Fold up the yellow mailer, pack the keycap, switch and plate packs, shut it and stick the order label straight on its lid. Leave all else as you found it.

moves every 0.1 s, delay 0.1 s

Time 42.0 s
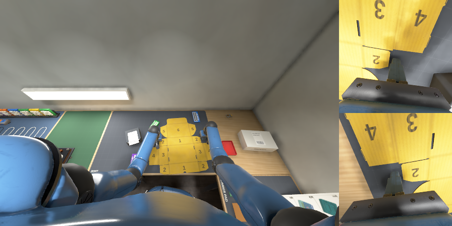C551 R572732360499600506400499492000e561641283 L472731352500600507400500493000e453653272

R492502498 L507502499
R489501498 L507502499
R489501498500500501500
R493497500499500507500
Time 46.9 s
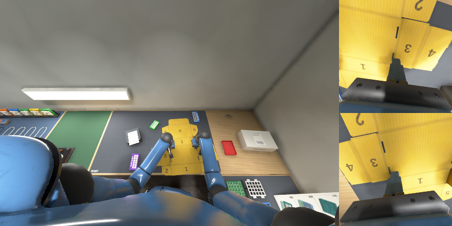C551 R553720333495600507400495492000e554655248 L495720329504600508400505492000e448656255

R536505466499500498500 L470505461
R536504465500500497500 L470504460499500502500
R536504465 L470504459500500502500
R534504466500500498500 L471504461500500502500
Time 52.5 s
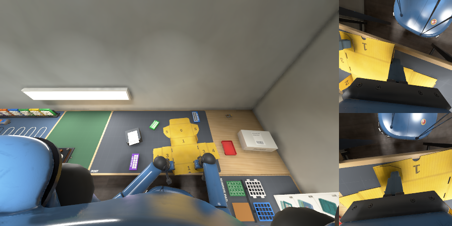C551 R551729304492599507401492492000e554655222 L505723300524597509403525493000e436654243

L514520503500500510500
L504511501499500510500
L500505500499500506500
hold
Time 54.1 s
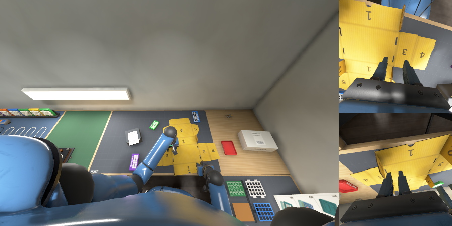C551 R552710303492584554400496491032e549645191 L501707333504600491400503493042e459653272

R514493499518500500500 L491503550496500502500
R512497495517501500500 L492508549497500502500
R510500493515501499500 L494512545497500501500
R506501495508501499500 L497508527
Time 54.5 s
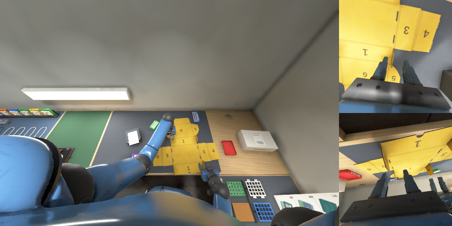C551 R557708301493567574400498492043e535640187 L498710356502599485400501493042e465643294

L499502508
hold
hold
hold
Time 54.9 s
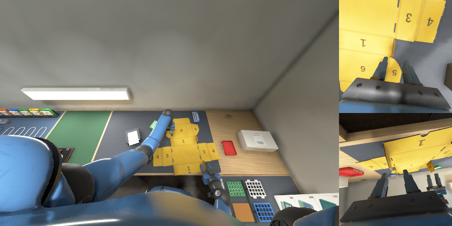C551 R558708301494563577400500492043e534640187 L497711360502599484400500493042e466642296

hold
R500501502 L500501501
hold
hold
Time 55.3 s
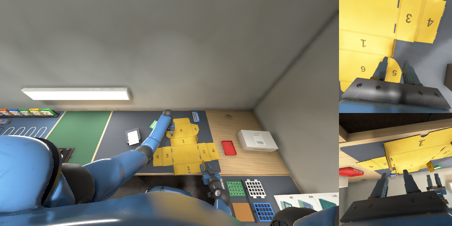C551 R558708301494563577400500492043e535640187 L497711360502599484400500493042e466642296

hold
R503510501499499497500 L503510500
R506521503498499494500 L507520501500499500500
R507524504498499493500 L508524502
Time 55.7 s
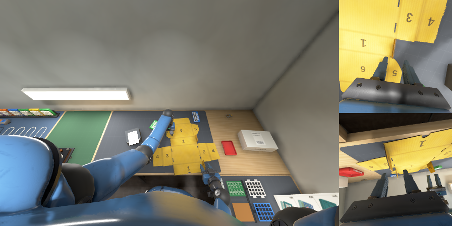C551 R559712302495564576400503491043e536642190 L498715360502599484400500492042e467641298

R507522504498499493500 L507522502500499500500
R504513502498499496500 L505513501500499500500
R501504500
R500500499
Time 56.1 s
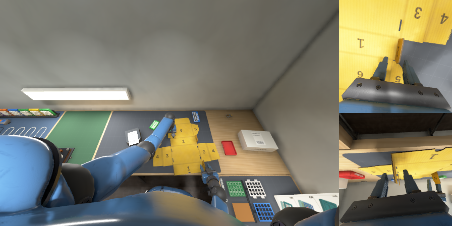C551 R561719302499567575401510490043e538644191 L501722360502599484400500491042e469638301

R500499499500500500460 L499499500500500500460
R500499500500500500460 L499500500500500500460
R500500500500500500460 L500500500500500500460
hold
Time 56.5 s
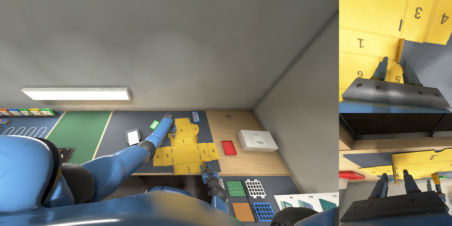C551 R562719303499567575401510490043e539644192 L501722361502599484400500491042e469638301

R500500500500500500462 L500500500500500500461
L500499500
hold
hold
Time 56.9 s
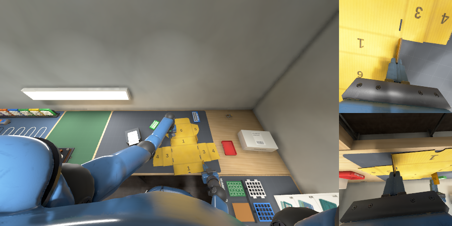C551 R562719303499567575401510490002e538644192 L501722361502599484400500491002e469638301

hold
hold
hold
L500500500
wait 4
L500499500
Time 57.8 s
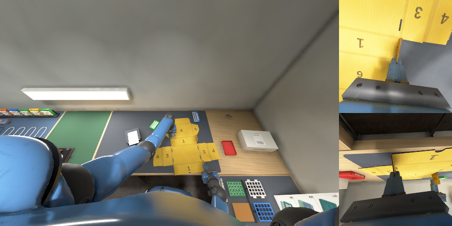C551 R562719303499567575401510490002e539644192 L501722361502599484400500491002e469638301

hold
L500499500
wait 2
R499497504492500501507 L500497498506500501507
R499495508484500502500 L500494496512500501500
R500494509482501502500 L501492494514500501500
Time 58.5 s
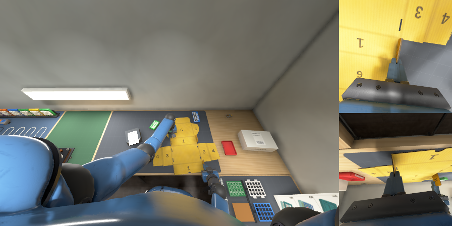C551 R562718304499575566401508489002e542645194 L501721360500600493400500491002e467643294

R501495509482501502500 L501492494514500501500
R501496510482501502500 L501493493514500501500
R500496510482501502500 L501494492514501501500
R500496511482501502500 L501494492514501500500
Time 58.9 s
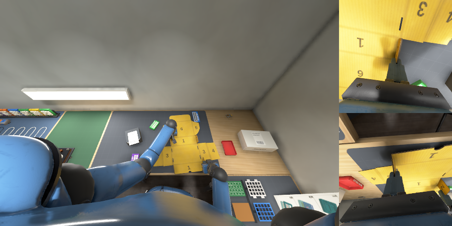C551 R562716308498590543401503489002e548651206 L501717357498599516400499491002e463650279

R499497511482501501500 L502494491514500500500
R499498511482501500500 L502495491514500501500
R498499512482501500500 L502495491514501501500
R498500512483501499500 L502496490514501500500
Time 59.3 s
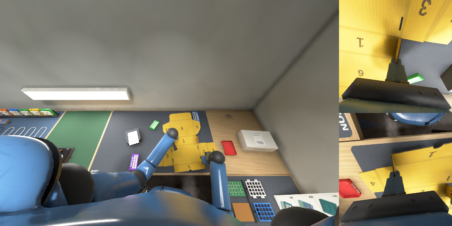C551 R562716312498599515401500489002e552655224 L501714354495592538401499490002e457654267

R497500512483501499500 L502497490514501500500
R497501512484501499500 L502497490514501501500
R498503512486500499500 L503498489514501501500
R498507514492501500500 L503499489514501500500
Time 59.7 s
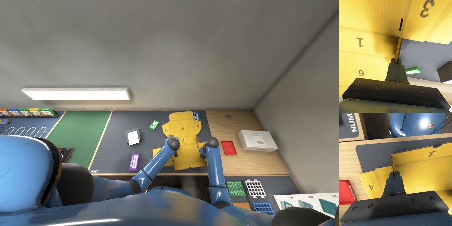C551 R562716317502599489401500489002e554655244 L501713350493581558401499490002e452655257

R497512517 L503500489513501500500
R497515518501501501507 L503501489510501501500
R497515517 L503502488508501500500
R497515515 L504504488510502500500
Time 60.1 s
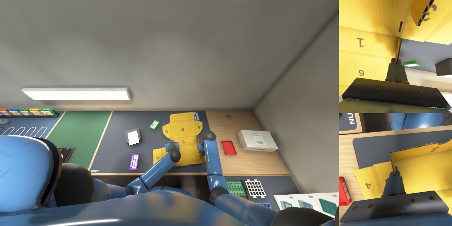C551 R561720324501599486401499489003e555654253 L502712346492568573401500489003e447656252

R497515512 L504505487514502501500
R498513507 L503507486515501501500
R498511503 L503509487515501502500
R499509501 L503511488515501502500
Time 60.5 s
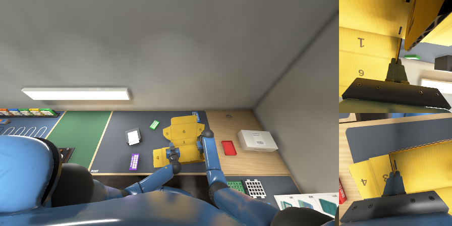C551 R561723328501599486401500489003e555653258 L503712340491547588401500490003e444656251

R499508499 L503513489514501501500
L502517492508501501500
L502520495501501500507
L501516498498501500500
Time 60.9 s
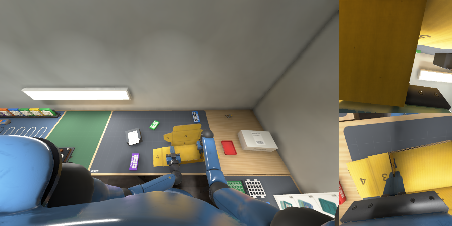C551 R561723329501599487401500490003e555653258 L503716336491532594401500490003e447656253

R500506499500500500512
hold
hold
hold
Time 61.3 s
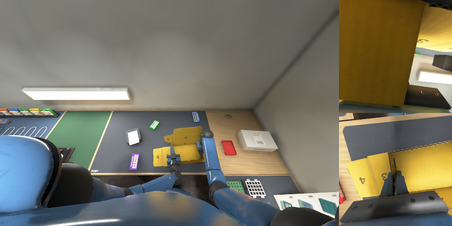C551 R561724329501599487401500489015e555653258 L504717336491534593400501490003e447656253

R501500501
R501481502501500501500
R504465503502500501500
R518468506503500500500 L499507502
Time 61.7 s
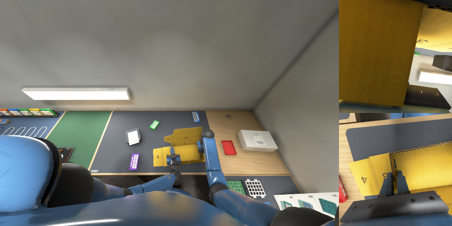C551 R561716329501599489401499490015e555653256 L504717336491535593400500490003e446656253

R533480508503500500497 L499506502
R542492510504500501500
R545499510504500501500
R545505511504500500500
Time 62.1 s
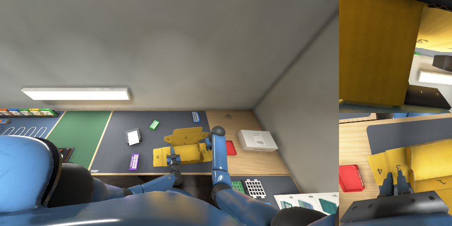C551 R578711331499600495401499490015e559653257 L503716335491535593400500491003e446656252

R543509512505500499500 L499506502
R542513512505500500500
R541517511504500500500
R532526509504500500497
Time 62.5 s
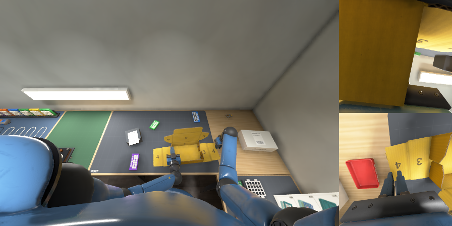C551 R597716336499600502401499490012e566651262 L504717335491535593400500491003e446656252

R521532506503500500500
R510522503502500499497
hold
hold
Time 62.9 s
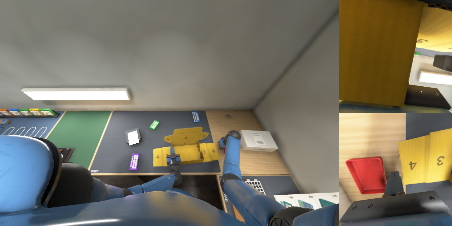C551 R603725337499600505401500490000e568649265 L503717335491535593400500491003e446656252

hold
R500501501
hold
R501501502
R501502502
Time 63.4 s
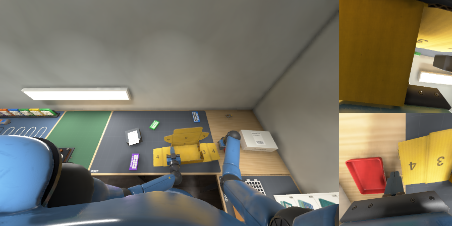C551 R603725338499600505401500490000e568649265 L504717336491535593400500491003e446656252

hold
hold
hold
R500510499 L499505502501500500490
R500519497 L499504502
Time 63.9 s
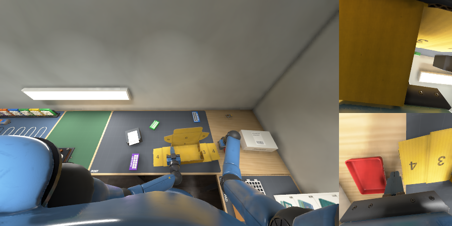C551 R603726338500600505401500490000e569649265 L504717336492535593400500491003e446656252

R499518497
R497511499500501500500
R495506500 L498504501
R491504499
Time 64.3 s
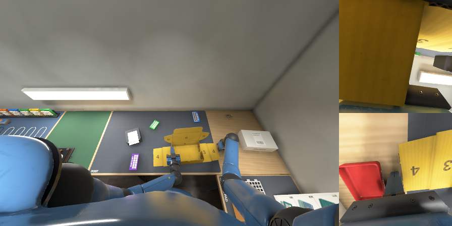C551 R602732337500600505400500490000e569649266 L504717336492535593400501491002e446656252

R489504499
R489503499500500502500
R492500499499500508500
R494495499498500515500
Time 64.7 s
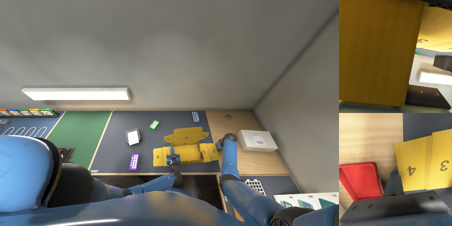C551 R600732336499600505400499490000e568649265 L503716336491536593400500491002e445656252

R494490500498500518500
R493489500498501519500
R491488499499501518500
R488488499499500517500
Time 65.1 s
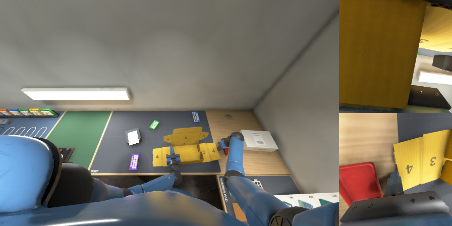C551 R598727336474596503404474491000e575646269 L503716335491535593401500490002e445656252

R484491498499500515500
R480494498499500512515
R477497497499500510500
R480496498500501509535
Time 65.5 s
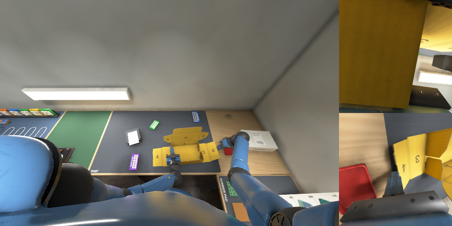C551 R592723336456590503410456492000e577645271 L503716336491535593401500490002e445656252

R485489499502502512500
R489483499503502515540
R490486499502502514539
R490492499502503511500
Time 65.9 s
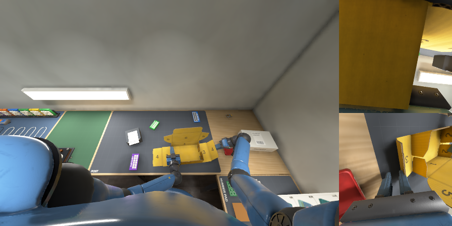C551 R587718335441580507419441493037e578645269 L503716336491535593400500490002e445656252

R491493500502503510500
R490494500502503510500
R486495500502503512500
R480496499502504514500
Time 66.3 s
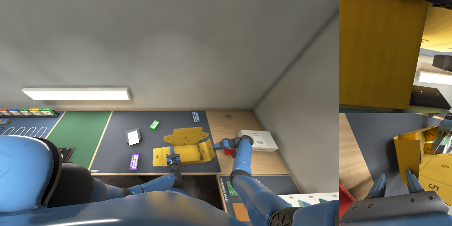C551 R583714335429569512430429494054e579645268 L503716336491535593400500490002e446656252

R477496498502504512500
R475496498501503508500
R473498499501503505500
R473501500502503503500
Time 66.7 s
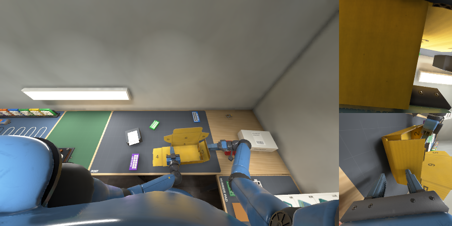C551 R572712334420557518442419496054e575648264 L503716336491535593400500490002e445656252

R476503501503504501500
R478504501503504499500
R480505501503503494500
R484504501504503488500
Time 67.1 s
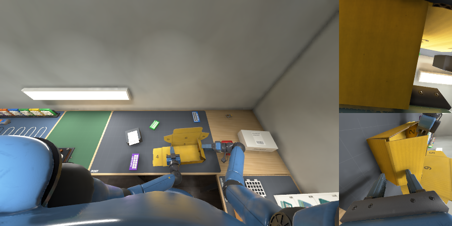C551 R562713334420555525442418496054e567652256 L503716336491535593400500490002e446656252

R488503501504502484500
R491504501503502483500
R494506502504502482500
R496506502505502481500
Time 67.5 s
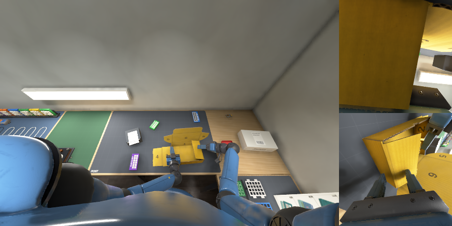C551 R558714334436570531425434494054e559655246 L503716336491535593400500490002e446656252

R497507502506502481500
R498508502506502482500
R498509502506502482500
R499510503506501482494
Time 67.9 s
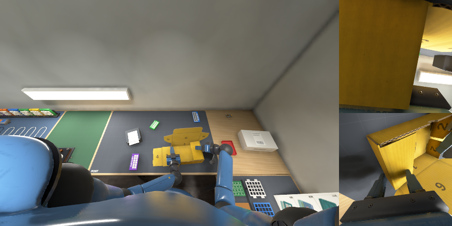C551 R556717334458582539410458492054e554656236 L503716336491535593400500490002e446656252

R500512503506501482500
R500512502506501482500
R500510501504501486500
R500509501502500489500
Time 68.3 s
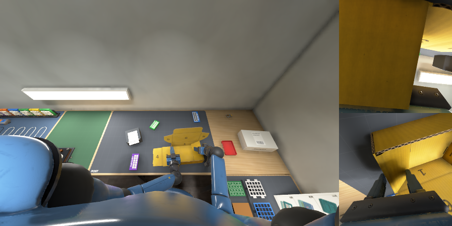C551 R556721335481587547402484491048e553656230 L503716336491535593400500490002e446656252

R501509502503500490500
R502511502504500491500
R504512502504500491500
R505511502504500491483
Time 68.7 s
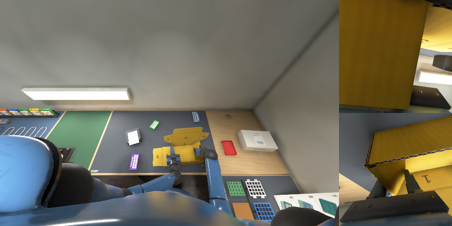C551 R556725335494586551400499490048e553655228 L503716336491535593400500490002e446656252

R508507502502500492500
R511503502501500494462
R511501503
R510500502
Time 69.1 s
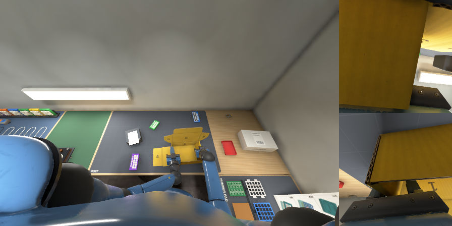C551 R559727336502584554401509490043e553655228 L504716336492536593400501491002e446656252

hold
R504502501
hold
hold
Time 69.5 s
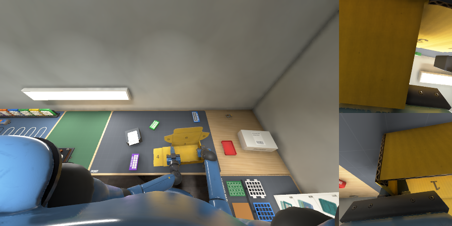C551 R561727336501585553401507490015e553655229 L504716336492536593400501492002e445656252

R500507500500500499500 L497504501502499501509
R499512500500500503509
R499516499499500505500
R499520499499500504509
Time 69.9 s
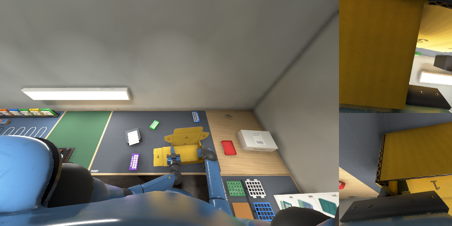C551 R561728337497585553401503490015e553656231 L504716336492535593400501491002e446656253

R500521499499500502500
R500521499
R500520501
R500518501 L497505501501499501513
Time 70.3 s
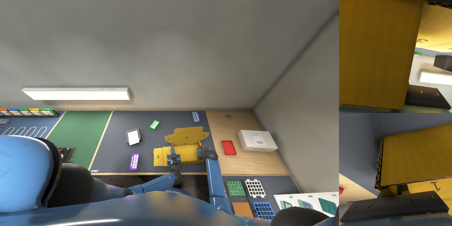C551 R561730337496586550400501491015e554656233 L505717337492535593400501492003e447656253

R500510501
R499503501
R499502502
L497501501
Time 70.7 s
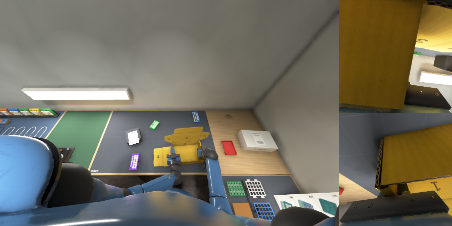C551 R561729336496586550400500491015e553656230 L504716336492535593400501491016e446656252

L497484500499500500500
R500503501 L496468500495500500500
L490470498489499500500
L482481495485499499500
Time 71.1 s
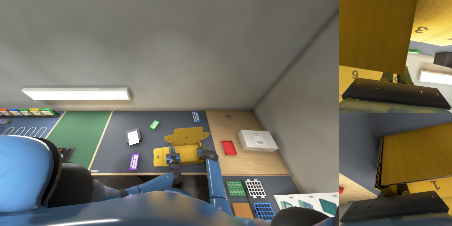C551 R561729336495586551400500491014e553656230 L502707335492541591400500491016e439655248

L476490493483500498500
L473497492482500498497
L473501492482500499500
L473502492482500499496
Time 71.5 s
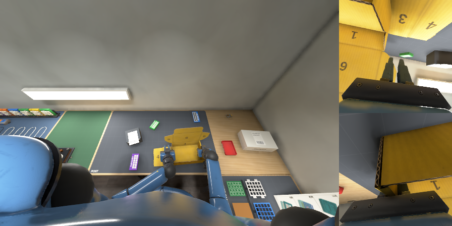C551 R561729336495586551400500491014e553656230 L491704332493564576400500491016e431653240

L473504492482500499500
L473508492482500499497
L475512492481500498500
L476514493481500498497
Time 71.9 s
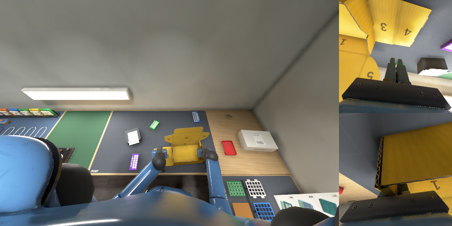C551 R561729336496586552400500491014e553656230 L479706328495583555400500491008e433652233

L476515494482500499500
L476516494482500499500
L477518494482500499500
L479519494482500499500
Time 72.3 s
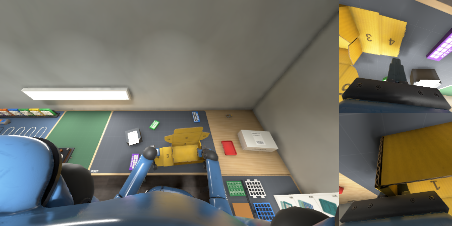C551 R561729336496586552400500491014e553656230 L468713325498595530400501491000e441653234

L485525496483500499500
L491529498486500499500
L495519499
L499506500498500500500
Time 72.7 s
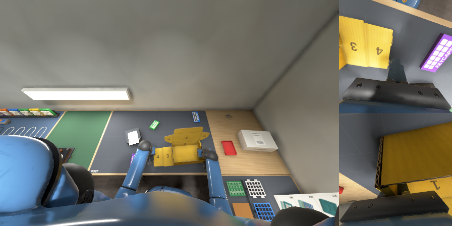C551 R561729336496586552400500491014e553655230 L462724323500600507400501491000e445655241

hold
hold
hold
hold
hold
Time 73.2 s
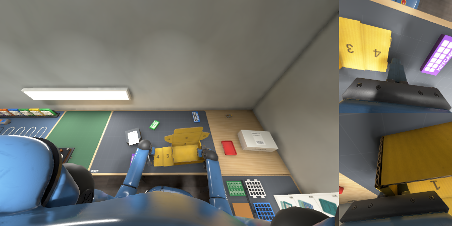C551 R561729336496586552400500491014e553656230 L462724323500600507400501491000e445655242

L501501501
hold
hold
hold
R500504500502499501490 L502510502
